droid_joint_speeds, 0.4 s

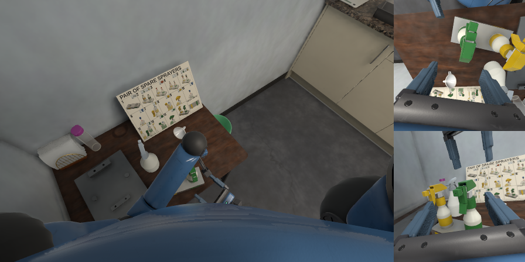R joints -5 -27 63 137 -73 24, 263 -56 168, 69 71 17, 72 -70 0, 94. L joints -44 0 112 -8 -107 56, 365 -13 250, 15 4 -99, -26 96 0, 81. Torso joints 843. Base. Camera 94 -6 990, 47 -5 -88, -10 -100 0

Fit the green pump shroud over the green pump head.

[-0.01, 0.00, 0.00, 0.01, 0.00, 0.00, 0.00, -0.05, 0.03, 0.01, -0.18, 0.05, -0.01, 0.00, 0.000, 0.000, 0.000, 0.000]
